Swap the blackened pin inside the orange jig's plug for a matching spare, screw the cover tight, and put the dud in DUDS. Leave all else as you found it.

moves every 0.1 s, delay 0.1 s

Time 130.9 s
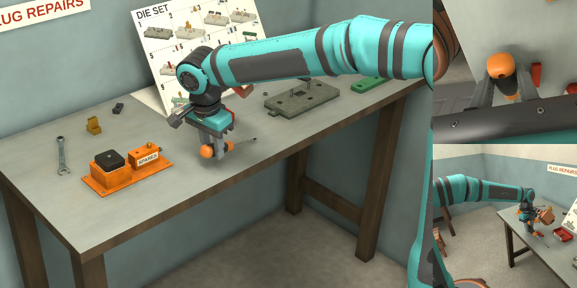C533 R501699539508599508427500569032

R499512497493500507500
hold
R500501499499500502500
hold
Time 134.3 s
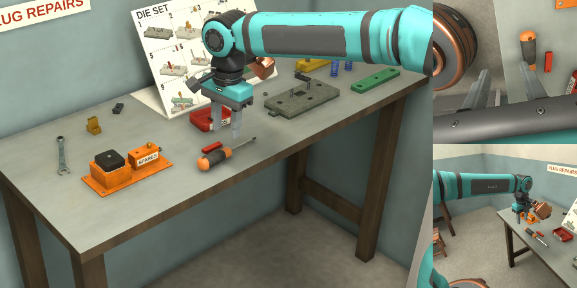C533 R508674528500600500427500569044

hold
hold
hold
hold
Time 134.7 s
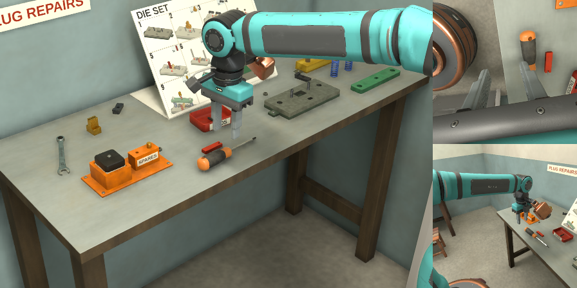C533 R508675528500600500427500569044

done
